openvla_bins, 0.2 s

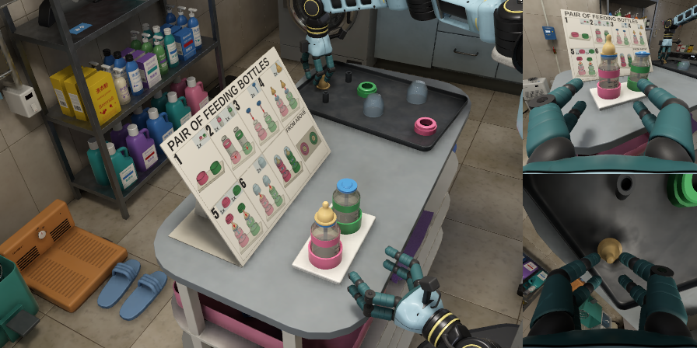R 165 -287 1549, 7 77 64, 43 55 -71, 24, tips 19 -20 131, 19 20 131, -19 20 131, -19 -20 131. L 200 175 943, -60 -49 64, 80 -43 42, 72, tips 19 44 131, 19 -44 131, -19 -44 131, -19 44 131. Base. Camera 832, -7 -76 -64

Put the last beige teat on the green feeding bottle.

128 128 128 128 128 128 55 128 128 128 128 128 128 128 128 128 128 128 128 128 128 128 128 128 128 166 128 128 128 128 128 128 128 128 128 128 128 128 128 128 128
